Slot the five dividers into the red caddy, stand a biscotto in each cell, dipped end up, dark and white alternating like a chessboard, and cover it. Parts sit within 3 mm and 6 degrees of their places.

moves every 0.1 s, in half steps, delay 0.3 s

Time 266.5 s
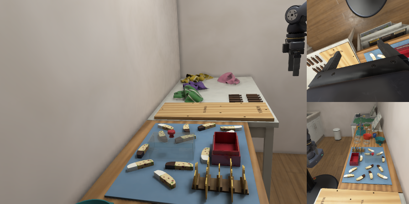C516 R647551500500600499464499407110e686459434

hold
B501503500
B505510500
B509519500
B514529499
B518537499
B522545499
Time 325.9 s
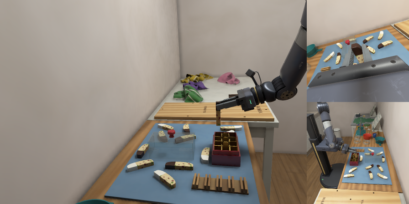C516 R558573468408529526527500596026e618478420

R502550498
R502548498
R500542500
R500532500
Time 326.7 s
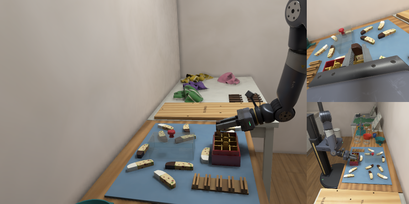C516 R558591468408529526527500596026e616491433

hold
R500500500498500500500
R500502498498500502500
R500504498
R500506500
R500508500
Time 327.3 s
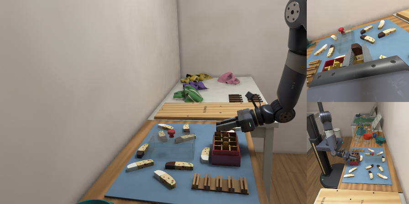C516 R558592468408529526527501596026e616493434

R500508498
R500498498
hold
hold
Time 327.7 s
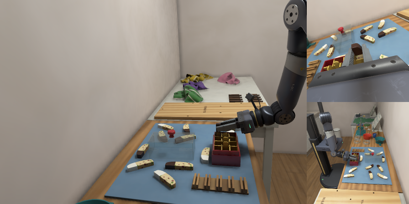C516 R558593468407527526527501596026e615494435

hold
hold
hold
R502500500500500500504
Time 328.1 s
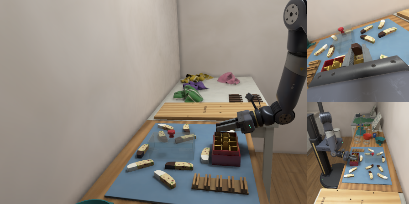C516 R558592468408528526527501596026e615493435

hold
hold
R500498498
hold
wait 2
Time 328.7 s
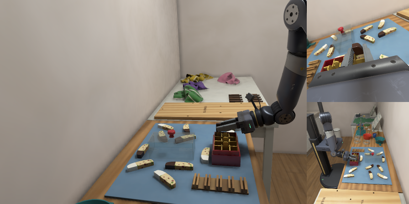C516 R558593468408528526527501596030e615493435

hold
R500500500
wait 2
R503496497
R509490496
R515478495504498499500
R517464494509492496500
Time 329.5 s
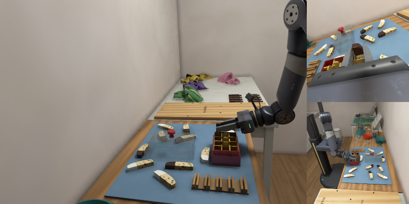C516 R558592468408528526527501596030e616493435

R517448492521484491500
R514434491534476486507
R508424488547468479500
R504414489558460475533
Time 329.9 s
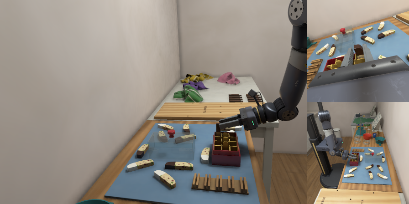C516 R561587467407529523523495597030e619487429

R500414490565458471500
R496416491567456469540
R492416490569456468535
R489418488569456468540
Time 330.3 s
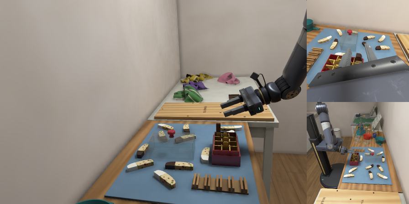C516 R563570465408537512495458591050e622473413

R485422487566454467537
R478428484564454467500
R470446478562452467500
R462468470556448467500
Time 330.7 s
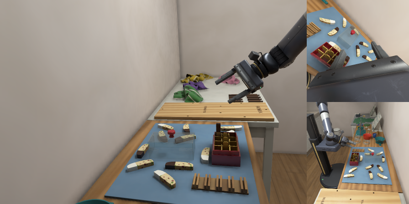C516 R561552462417555506455426550086e621464394

R458502468551444462500
R458534468544442459500
R463566471537440457500
R470588474535436455500
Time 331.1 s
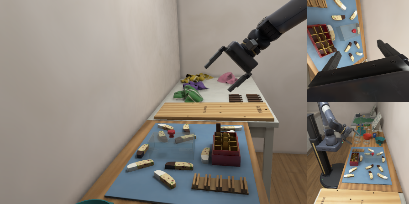C516 R555542458429570506430429500110e621461384

R479600480531436454500
R486604485529436455500
R492606490525436455500
R496606493519440459500
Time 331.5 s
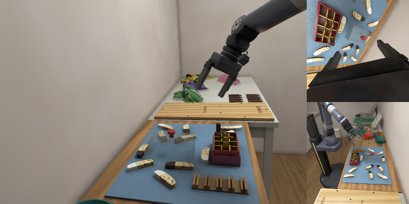C516 R546558451457590502426466441110e610464389

R499606494511452467500
R499602496504466472500
R501590496498480480500
R501572494493490487500
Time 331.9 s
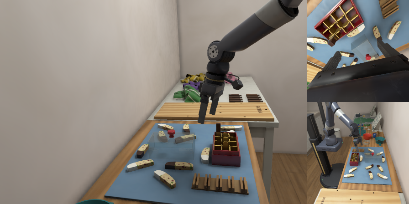C516 R544578449483598504452496412110e599469396

R503552495494496493500
R503532497497500497500
R503514497498500498500
hold
